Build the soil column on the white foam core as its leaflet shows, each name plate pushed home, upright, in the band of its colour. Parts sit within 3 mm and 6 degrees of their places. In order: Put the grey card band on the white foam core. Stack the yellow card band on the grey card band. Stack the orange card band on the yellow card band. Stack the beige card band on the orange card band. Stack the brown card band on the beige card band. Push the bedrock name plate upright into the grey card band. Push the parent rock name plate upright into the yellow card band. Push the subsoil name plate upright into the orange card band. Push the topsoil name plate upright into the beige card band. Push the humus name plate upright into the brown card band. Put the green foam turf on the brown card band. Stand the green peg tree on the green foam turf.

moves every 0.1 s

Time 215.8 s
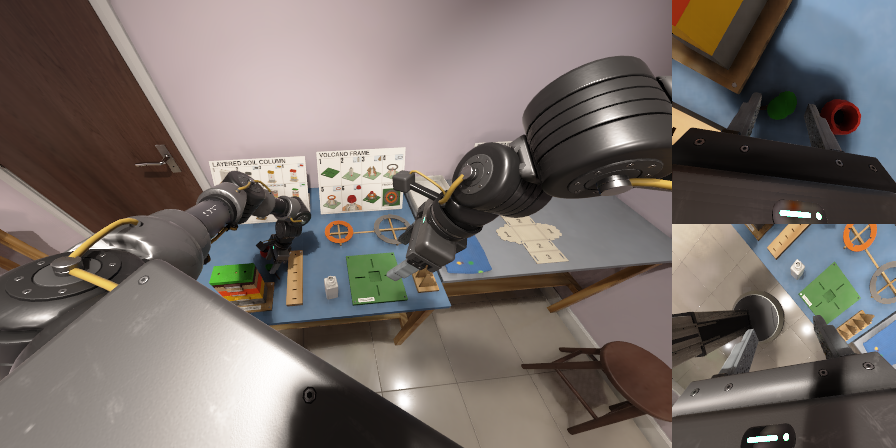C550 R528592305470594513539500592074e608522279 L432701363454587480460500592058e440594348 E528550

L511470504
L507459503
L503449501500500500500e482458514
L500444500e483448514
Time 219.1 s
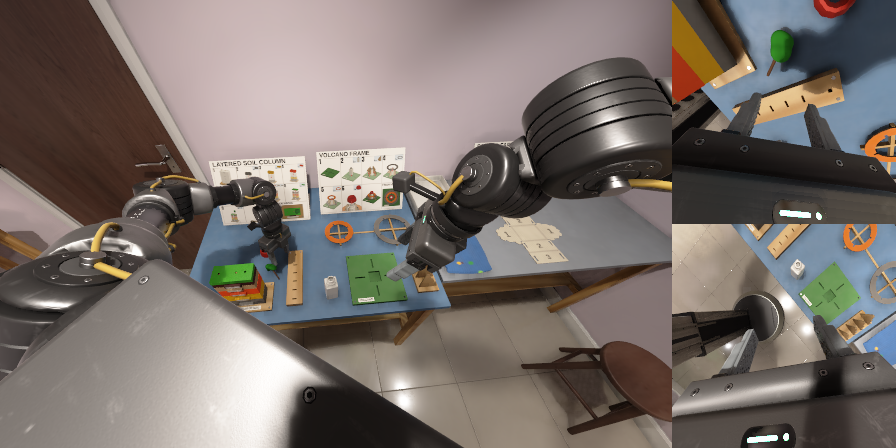C550 R528593305470594513539500592074e608522279 L445686362504599485556510583058e400591338 E528550

L463507512507513497500e474509478
L462505511507512499500e477506480
L463503510507510501500e479503482
L467501509506509502500e483502485
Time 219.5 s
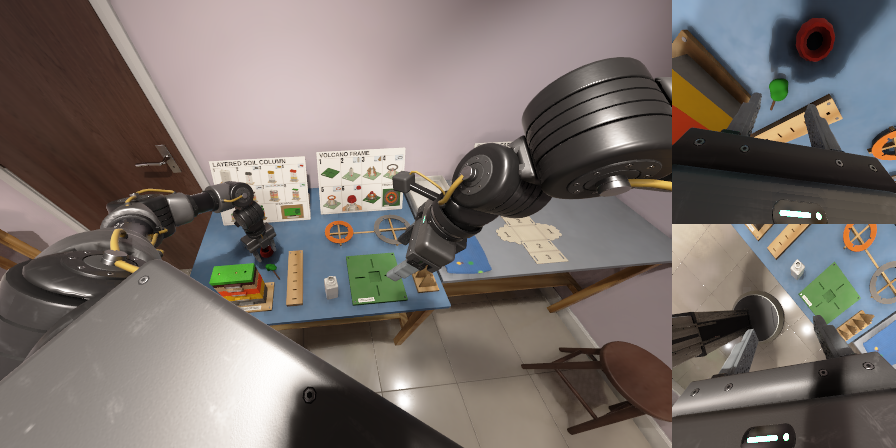C550 R528593305470594513539500592074e608522279 L431689367505600493568502573058e391594330 E528550

L472500507504508502500e487501488
L478499505503506502500e490501491
L485499503502503501500e493500494
L492499501501501501500
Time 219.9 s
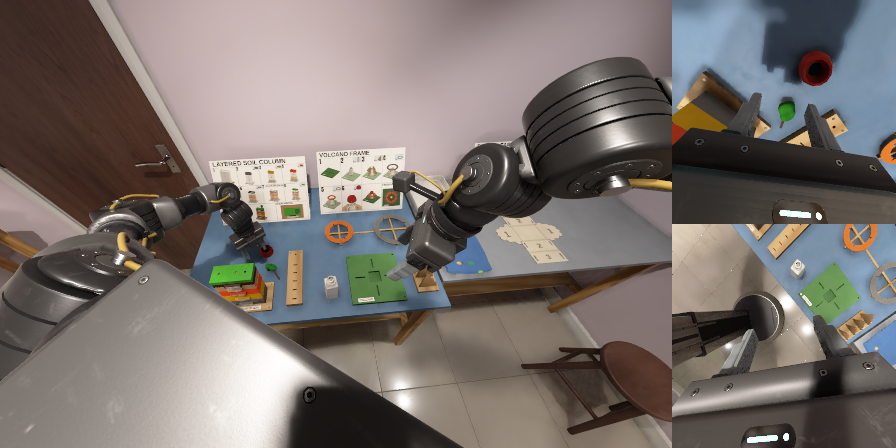C550 R528592305470594513539500592074e608522279 L420688369502600498575500566058e386594326 E528550

hold
hold
hold
L508507496
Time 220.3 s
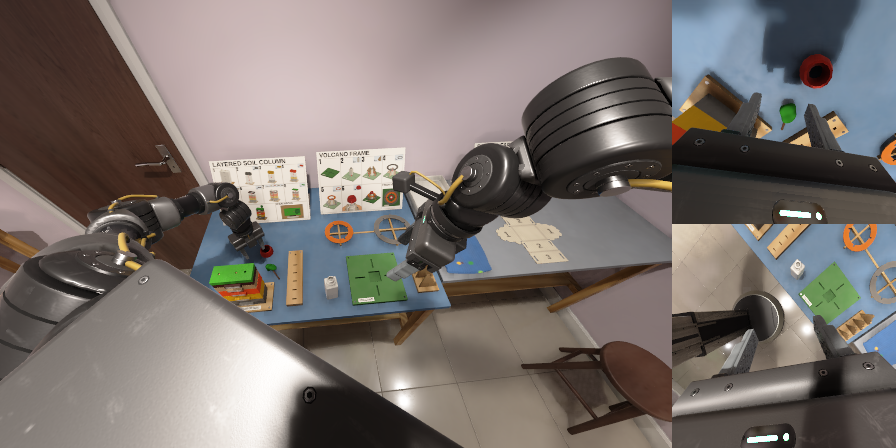C550 R528593305470594513539500592074e608522279 L419688370501600498575500566058e386594326 E528550

L517515491
L526523486
L530527485
L524529487500501500500
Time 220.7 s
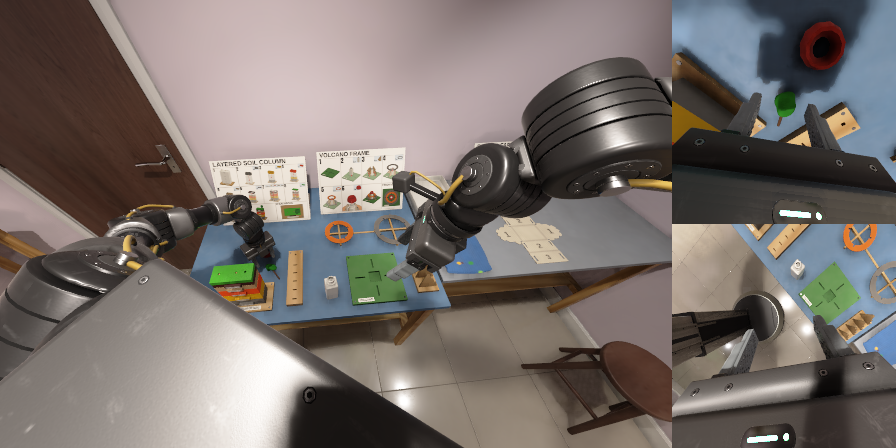C550 R528593305470594513539500592074e608522279 L428697365501600498575500566058e391601325 E528550

L515529491
L506526496
L502523498
L500514500
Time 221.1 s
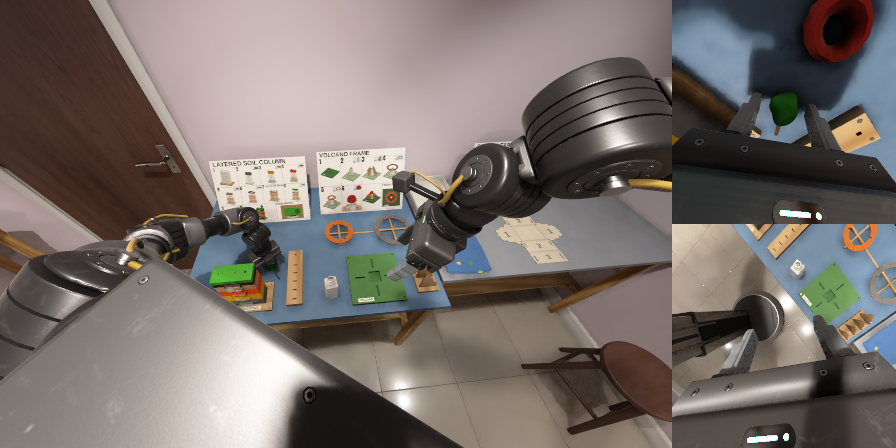C550 R528593305470594513539500592074e608522279 L432708363501600498576500565058e396607324 E528550

hold
hold
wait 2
L500500500500500500497
L500500500500500500496
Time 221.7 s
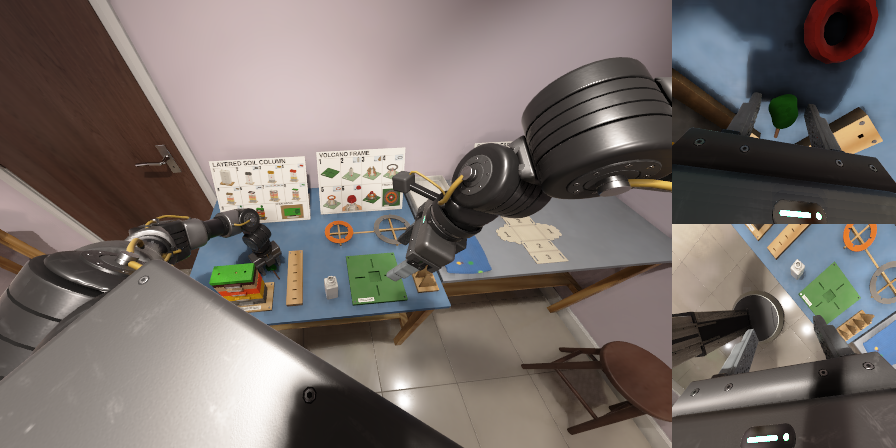C550 R528593305470594513539500592074e608522279 L432709363501600498576500565058e397608324 E528550

hold
L500499500500500500497
hold
L500500500500500500497
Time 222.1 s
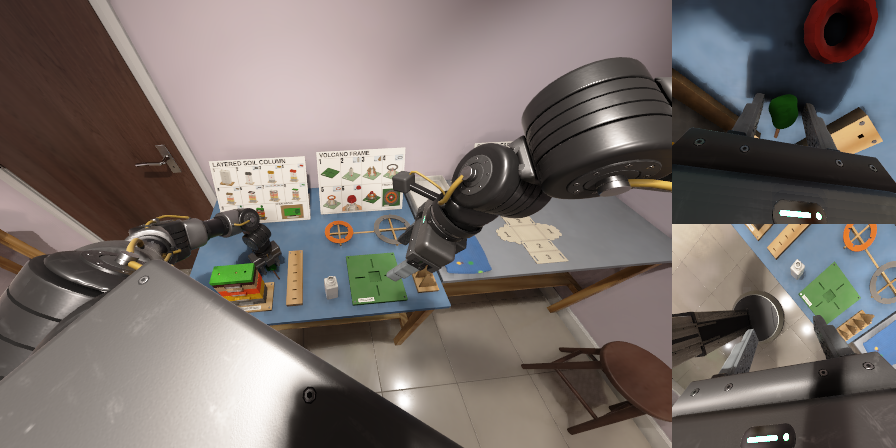C550 R528593305470594513539500592074e608522279 L432709363501600498576500565051e397608324 E528550

hold
L500500499500500500497
hold
L500499500500500500497
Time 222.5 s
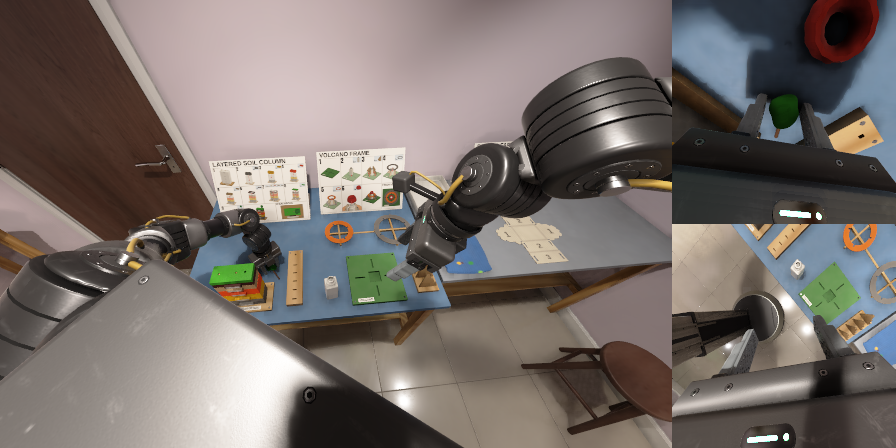C550 R528593305470594513539500592074e608522279 L432709363501600498576500565045e397608324 E528550

hold
L500500500500500500497
hold
L500500500500500500497
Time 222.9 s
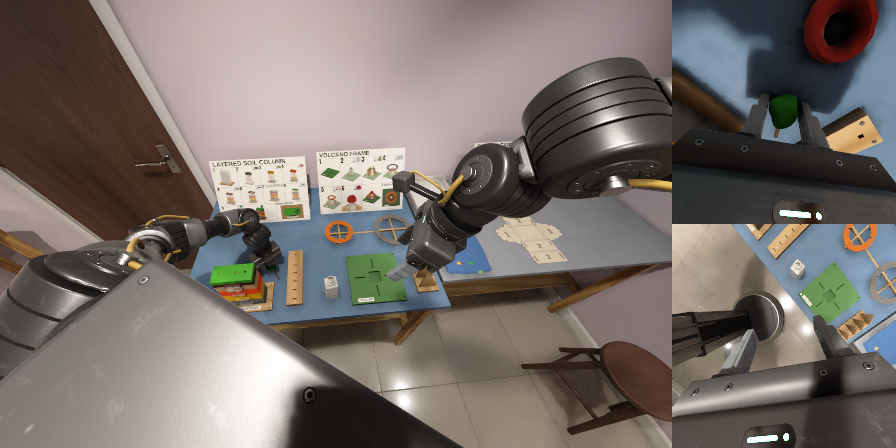C550 R528593305470594513539500592074e608522279 L432709363501600498576500565039e397608324 E528550

hold
L500500500500500500497
hold
hold
L501498499
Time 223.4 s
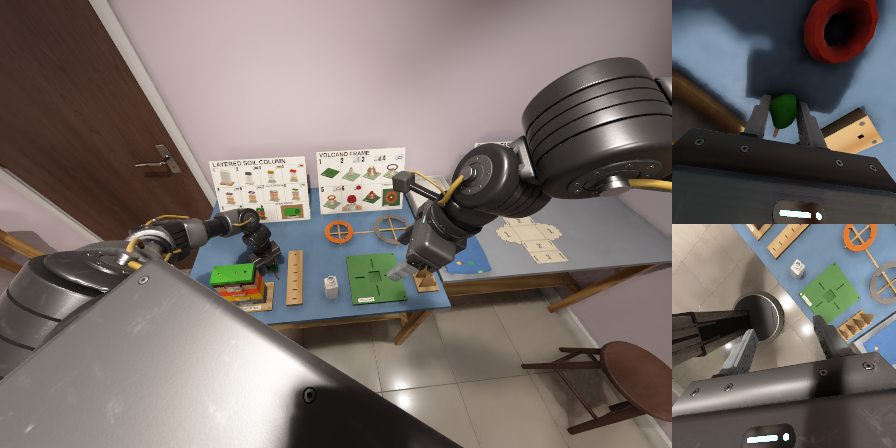C550 R528593305470594513539500592074e608522279 L432709363501600498576500565035e397608324 E528550

L501493500500500500497
L500486500
L500477500501500500500
L500469500501501500500
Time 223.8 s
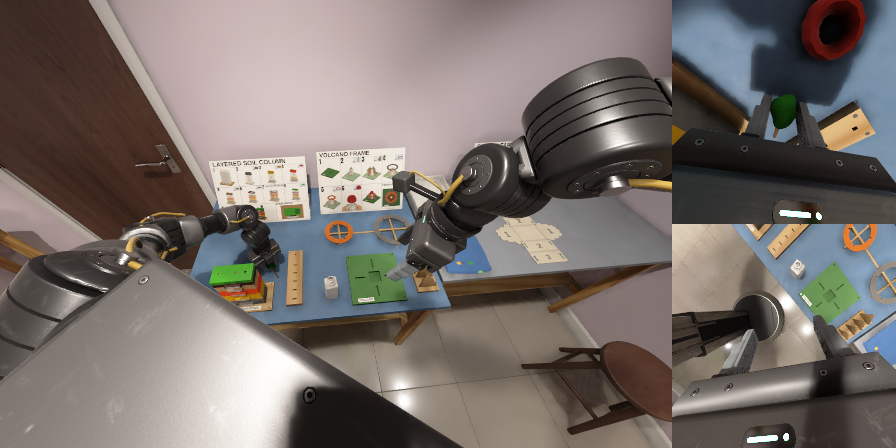C550 R528593305470594513539500592074e608522279 L432705363501600498576500565033e394605324 E528550

L500460501504504499497
L500453502507508498500
L500450501510511498500
L502450500512512498500
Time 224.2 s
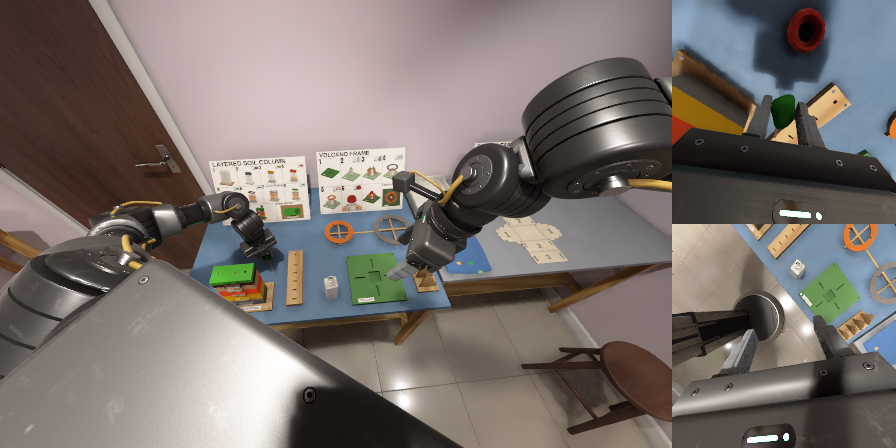C550 R528593305470594513539500592074e608522279 L432686363503600508582493557031e384595324 E528550

L503455498513513497500
L504461496513514497497
L505468494513514497500
L506473492513514497500
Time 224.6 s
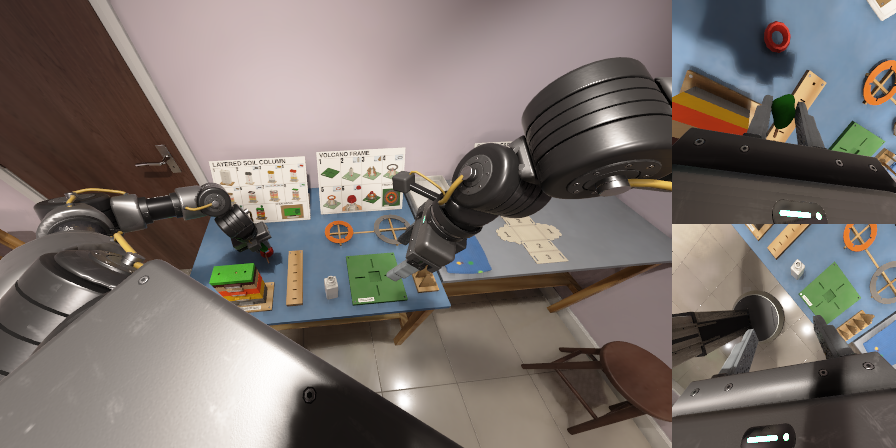C550 R528593305470594513539500592074e608522279 L433670363509597523589482541030e374582320 E528550

L507479490513514497500
L507482489514514497500
L508483488514514497500
L508484487513514497500
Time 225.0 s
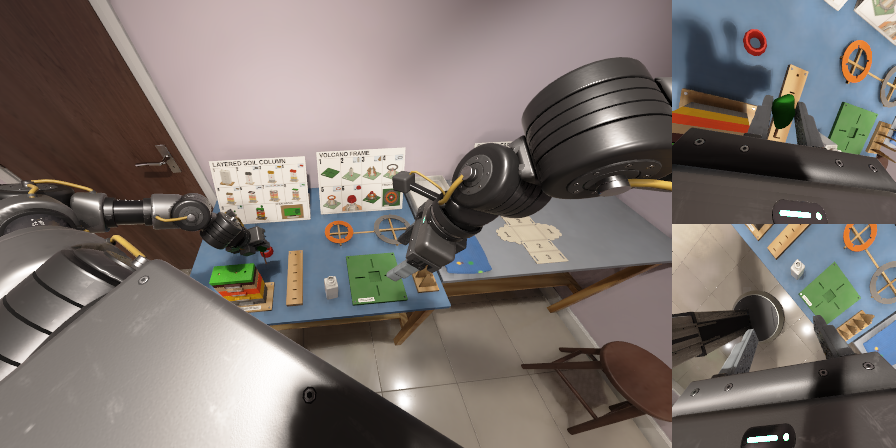C550 R528593305470594513539500592074e608522279 L437661358520589540595472515030e366571314 E528550

L508485487513514497500
L508485487513514497500
L508485487514514497500
L508485487514513497500
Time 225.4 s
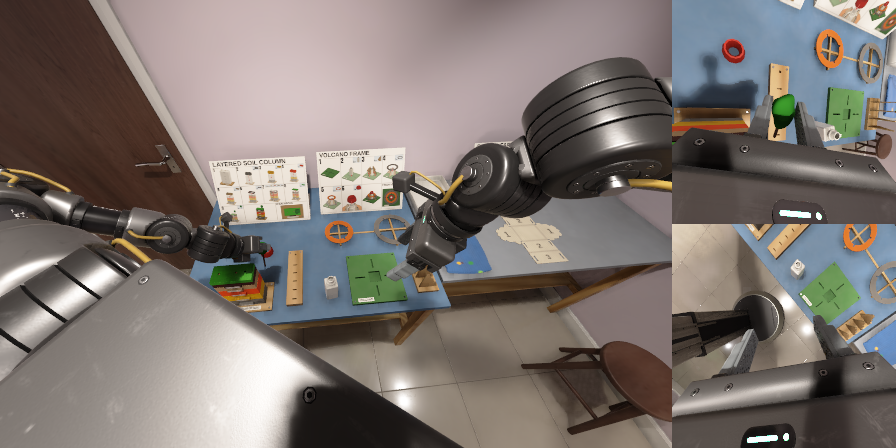C550 R528593305470594513539500592074e608522279 L440655352532580551594468490030e363562312 E528550

L508484487514513497500
L507484487514514497500
L507485487514514497500
L507486487514514497500
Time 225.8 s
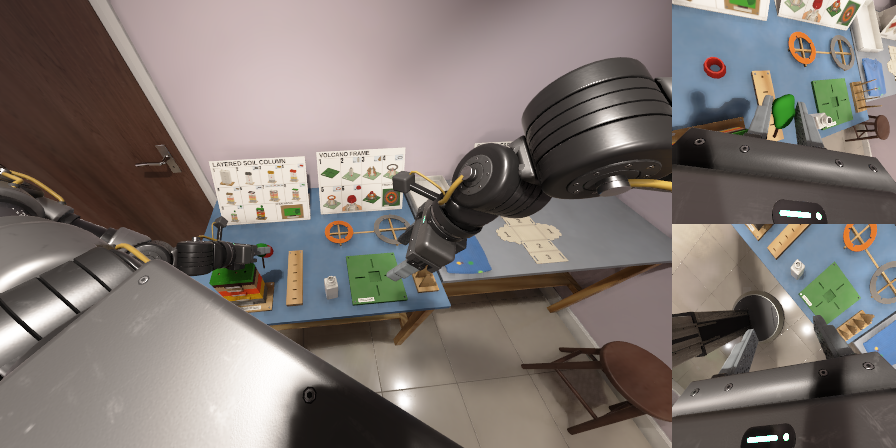C550 R528593305470594513539500592074e608522279 L443648347545568557589469466030e362560310 E528550

L504488488514513497500
L500490489514513497500
L497492489514514497500
L494494490514514497500
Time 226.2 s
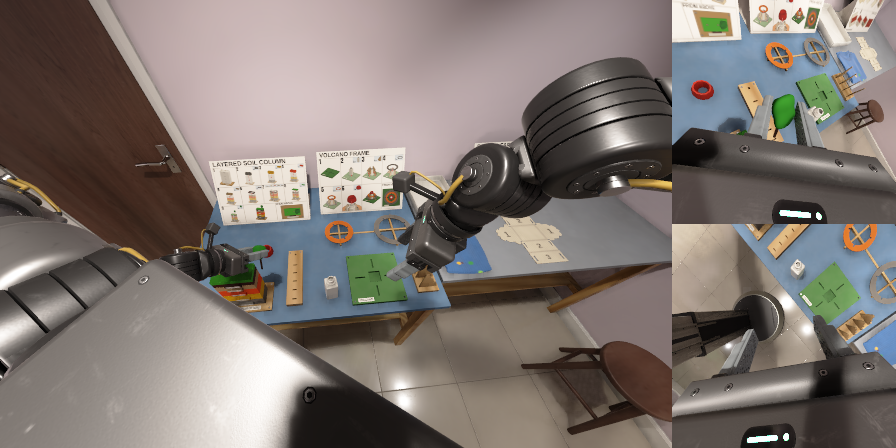C550 R528593305470594513539500592074e608522279 L443644342557557559581474447030e361560309 E528550

L491496491514514497500
L488497492514514497500
L487498492513514497500
L486499491513513497500
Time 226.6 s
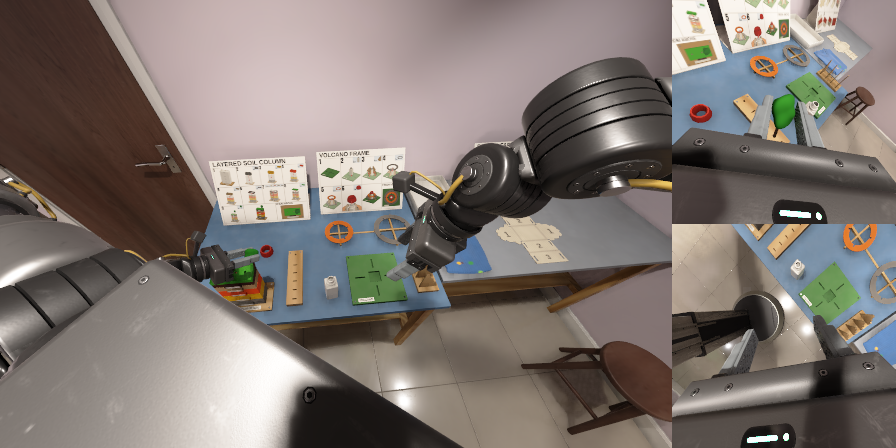C550 R528593305470594513539500592074e608522279 L438642338573541555565485426030e360559308 E528550

L485499492513513497500
L485499492513513497500
L487499493512512498500
L490500494509509498500
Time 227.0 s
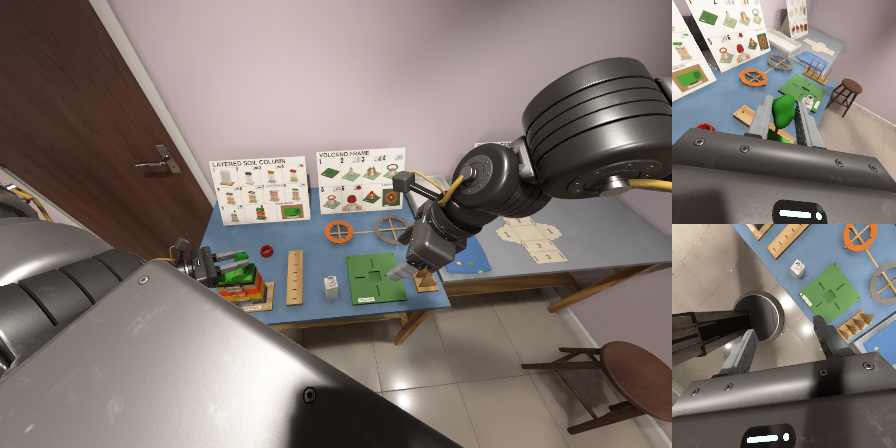C550 R528593305470594513539500592074e608522279 L433642335582530548552495415030e360561307 E528550

L495500496505505499500
hold
hold
L499503499
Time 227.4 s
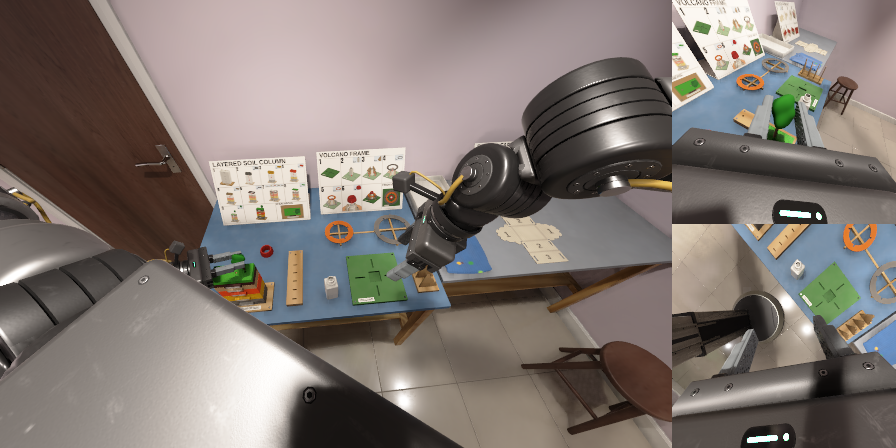C550 R528593305470594513539500592074e608522279 L431642334586526545546501411030e360562306 E528550

L498505499
L499506499
L502506500
L502504500
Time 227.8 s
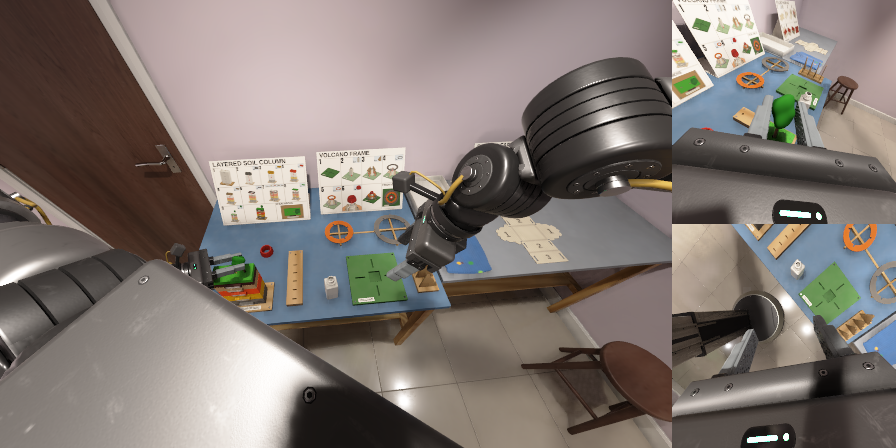C550 R528593305470594513539500592074e608522279 L431644334586526545546500411030e360564305 E528550

L501503500
L500505500
L500508500
L500508500
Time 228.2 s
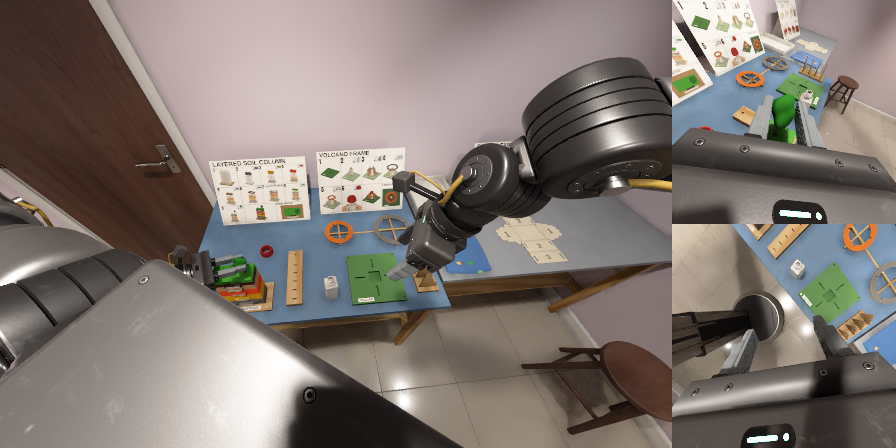C550 R528593305470594513539500592074e608522279 L431646334586526545546500411029e359566304 E528550

L500507500
L500504500
L500502500499500500500
hold
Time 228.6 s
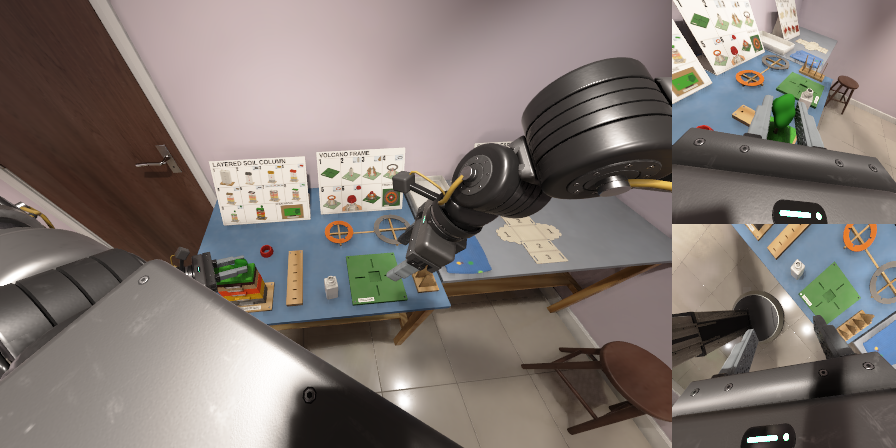C550 R528593305470594513539500592074e608522279 L431648334586525545546500411030e359568304 E528550

hold
L499501500500500500497
L499501500500500500508
hold
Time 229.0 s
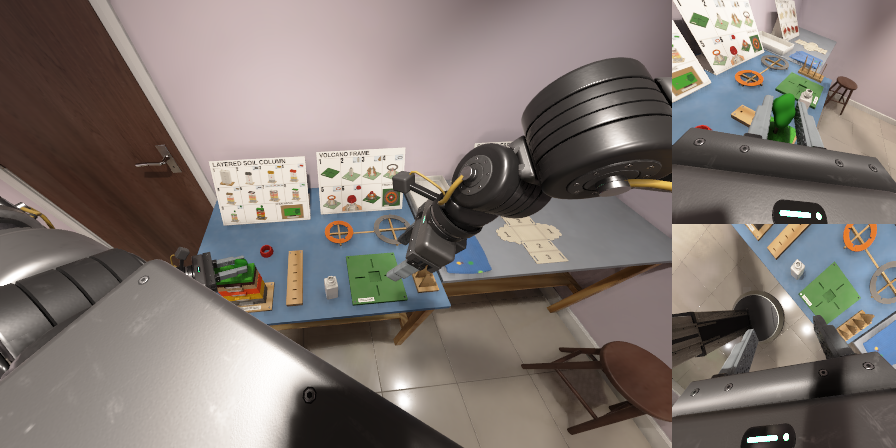C550 R528593305470594513539500592074e608522279 L431648334586525545546499411029e359568303 E528550

L499501500500500501510
L499501500500500501508
L500500500
hold
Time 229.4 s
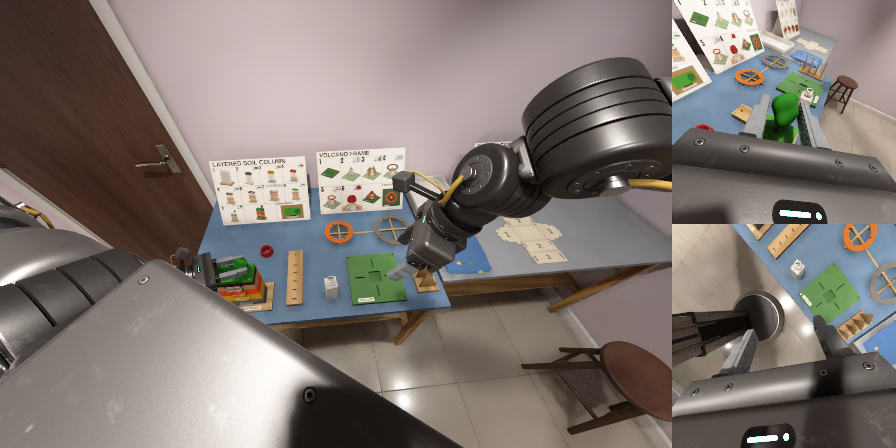C550 R528593305470594513539500592074e608522279 L431648334586526545546500411037e359568303 E528550

L500500500500500500503
hold
L500500500500500500506
hold
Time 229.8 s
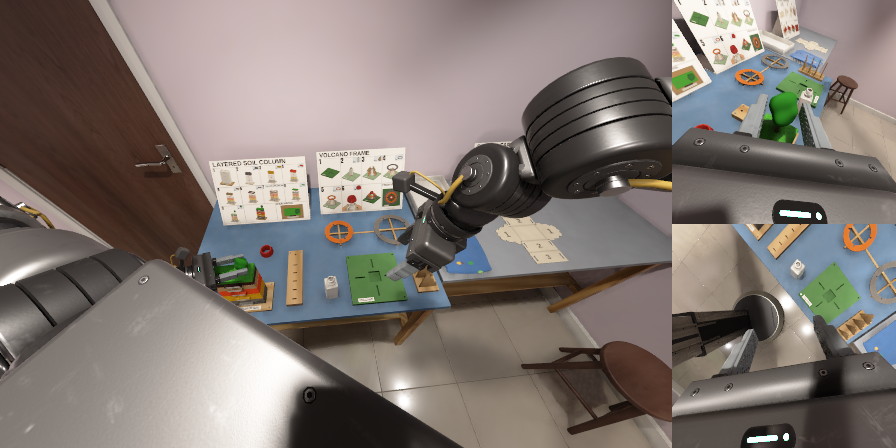C550 R528593305470594513539500592074e608522279 L431648334586526544546499411043e359568303 E528550

hold
hold
L500499500500500500504
hold
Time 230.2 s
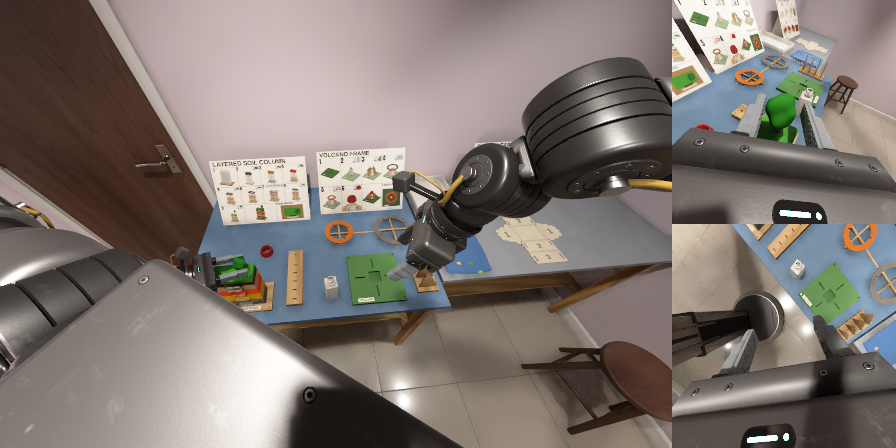C550 R528593305470594513539500592074e608522279 L431648334586526544546499411047e359568304 E528550

hold
L501500499
hold
hold
L500500500500500500503
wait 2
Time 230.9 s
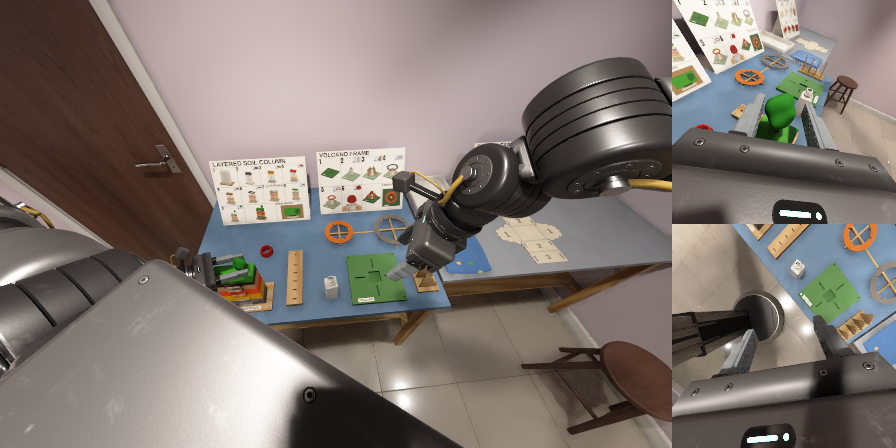C550 R528593305470594513539500592074e608522279 L431648334586526544546499411050e359568304 E528550

hold
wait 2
L500500500500500500503
hold
L500500500500500500505
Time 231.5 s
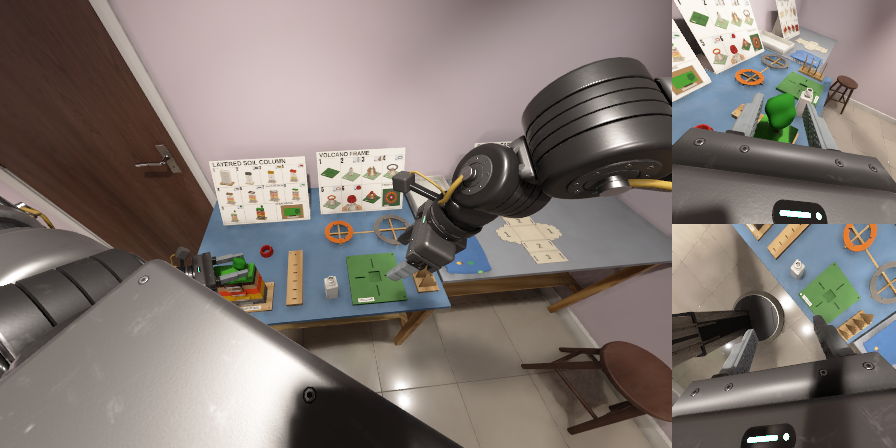C550 R528593305470594513539500592074e608522279 L431648334586526544546499411053e359568304 E528550

hold
hold
hold
L492497495
L483494490
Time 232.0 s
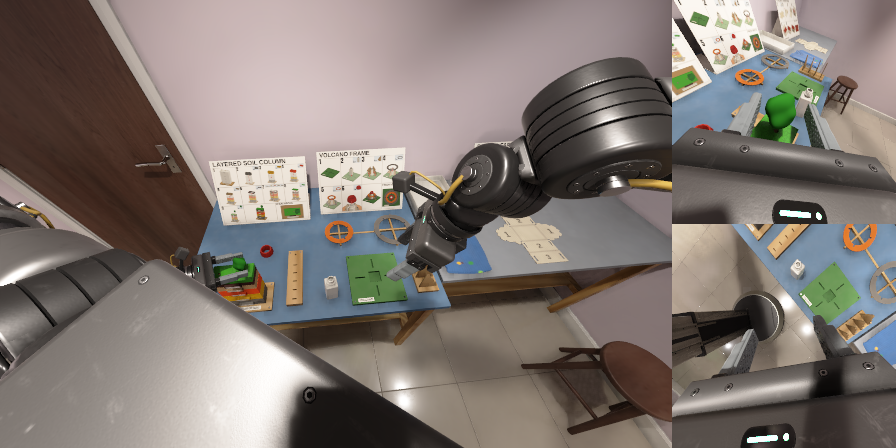C550 R528593305470594513539500592074e608522279 L430648333586526545546499411058e359568303 E528550

L478493488
L477493490
L473493500
L469493511
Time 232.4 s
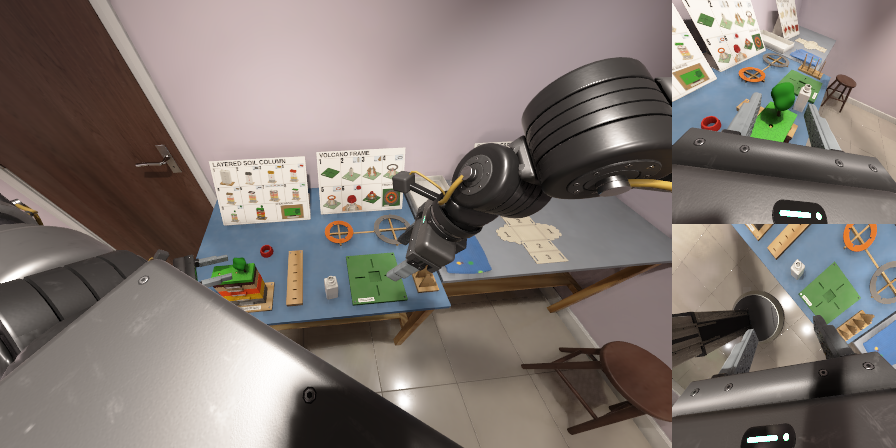C550 R528593305470594513539500592074e608522279 L420645330586526544546499411058e359564304 E528550

L465492521
L463491528
L466490534
L470490538501499500500
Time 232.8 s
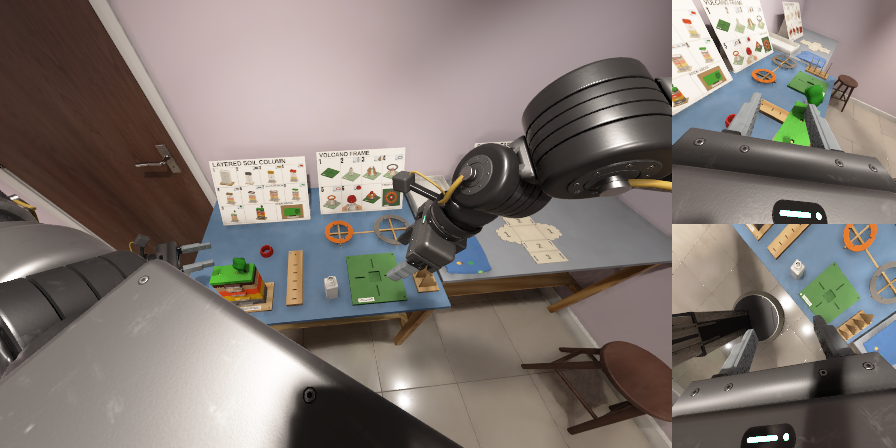C550 R528593305470594513539500592074e608522279 L407642339586526544546499411058e359563305 E528550

L477489542
L483490545
L490492540
L494494531
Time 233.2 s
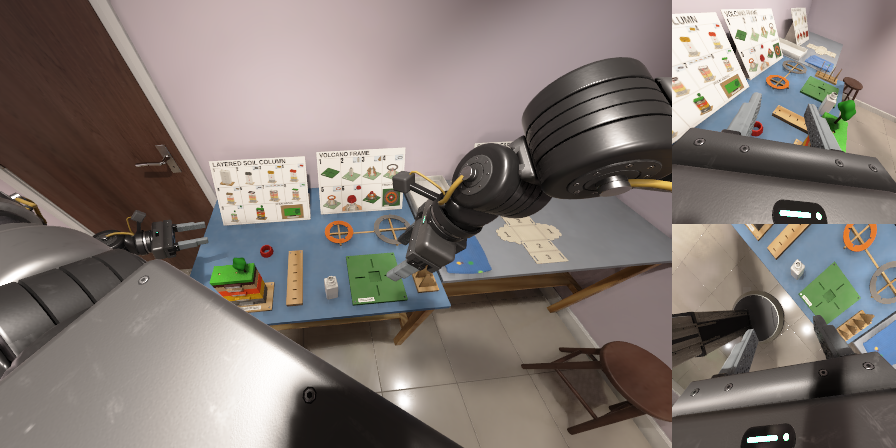C550 R528593305470594513539500592074e608522279 L398638358586526544546500411058e360565305 E528550

L497496518
hold
hold
hold
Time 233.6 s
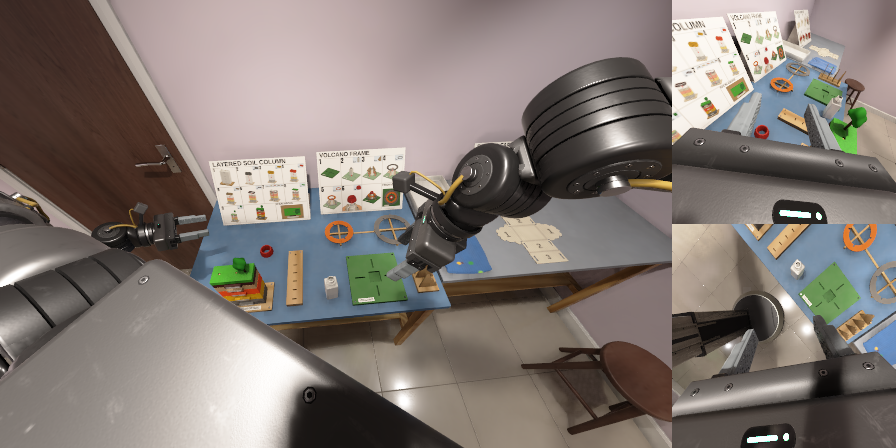C550 R528593305470594513539500592074e608522279 L397637362586525545546500411058e360566306 E528550

hold
hold
hold
hold
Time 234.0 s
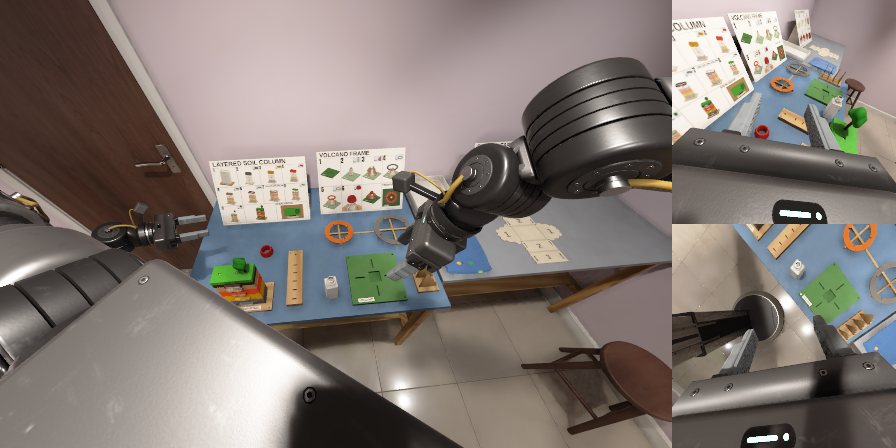C550 R528593305470594513539500592074e608522279 L397637362586526545547500412058e360566305 E528550

hold
hold
hold
hold
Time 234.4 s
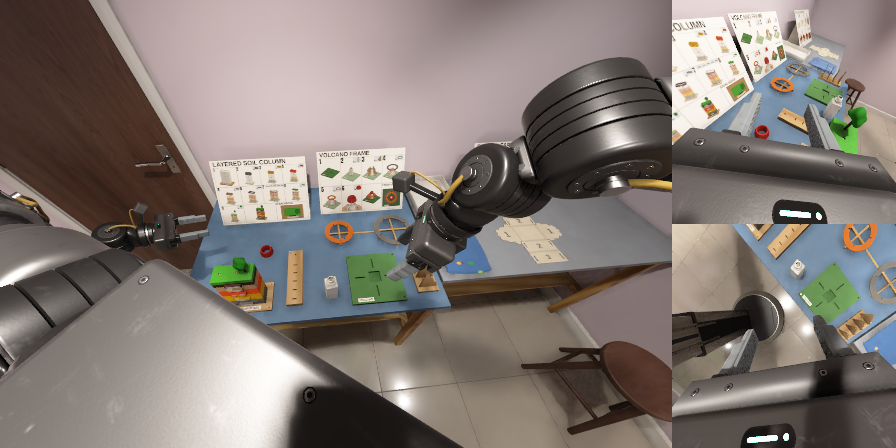C550 R528593305470594513539500592074e608522279 L397637362586526545547500412058e360566306 E528550

hold
hold
hold
hold
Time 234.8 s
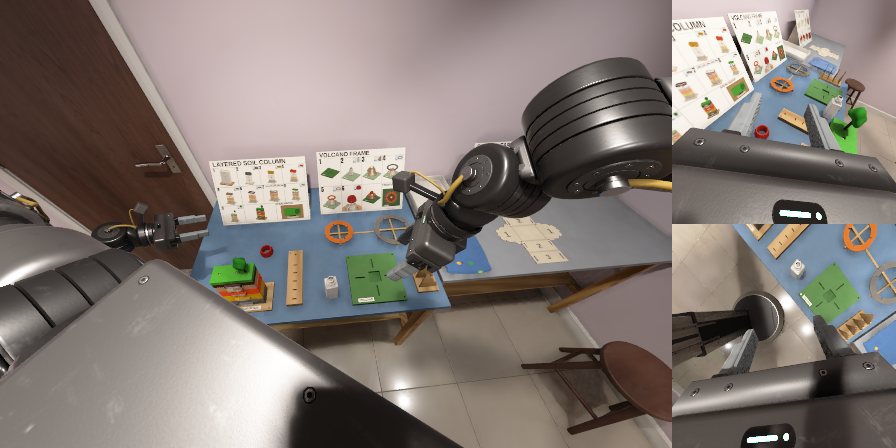C550 R528593305470594513539500592074e608522279 L397637362586526545547500412058e360566306 E528550

done
